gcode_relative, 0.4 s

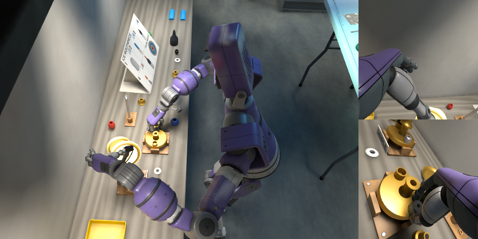R 391 -159 72, -1 0 -100, 76 65 0, 23, tips 15 25 125, 24 63 126, 6 63 125, -10 40 66. L 517 230 475, 7 -76 -64, -100 -9 0, 96, tips 15 12 123, 21 -106 124, 4 -106 125, -13 -107 122. Base. Camera 234 832 1522, 2 -59 -81, -100 -6 2

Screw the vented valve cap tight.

T1 G91 G1 X-0.1 Y-0.3 Z-0.7 A-0.3 B0.2 C-25.3 S20.0
T1 M100 (thumb) 0.4 3.3 -0.5
T1 M100 (index) -0.3 -0.2 0.0
T1 M100 (middle) 0.0 -2.5 -0.1
